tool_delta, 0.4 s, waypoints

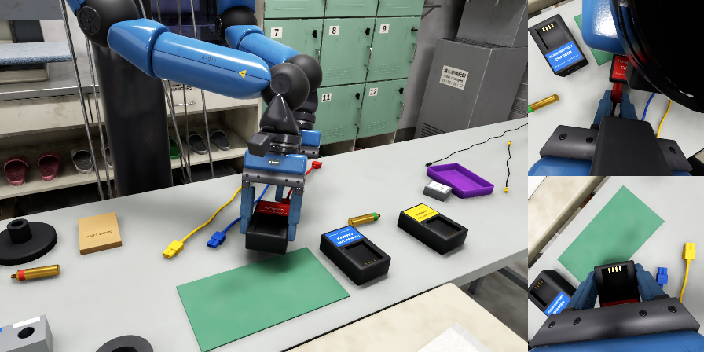R 20 365 497, -8 91 -40, -98 -1 19, 65. L 56 367 602, -9 88 -46, -98 0 19, 19. Base. Camera 1225, 2 48 88, 100 -3 0

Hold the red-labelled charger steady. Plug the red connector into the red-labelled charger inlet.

R499500499501500500490 L496507497500500500482 B500500500
